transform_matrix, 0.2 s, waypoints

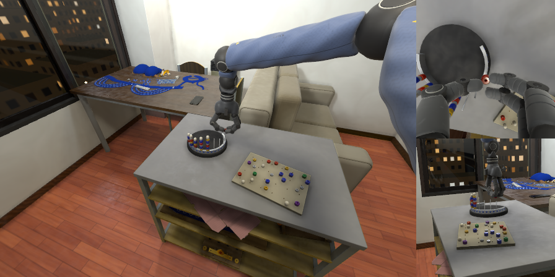R 867 -14 109, 1 -1 -100, -5 -100 1, 6, tips 0 -16 158, 15 15 161, -15 10 158. Base. Camera 143 5 623, 78 7 -62, 9 -100 0
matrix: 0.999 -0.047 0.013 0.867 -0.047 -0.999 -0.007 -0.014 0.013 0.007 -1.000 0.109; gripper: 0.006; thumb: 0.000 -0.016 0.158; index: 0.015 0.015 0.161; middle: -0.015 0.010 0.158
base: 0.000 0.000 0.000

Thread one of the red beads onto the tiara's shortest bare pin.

matrix: 0.999 -0.047 0.012 0.869 -0.047 -0.999 -0.006 -0.016 0.012 0.006 -1.000 0.097; gripper: 0.000; thumb: 0.000 -0.012 0.156; index: 0.015 0.009 0.158
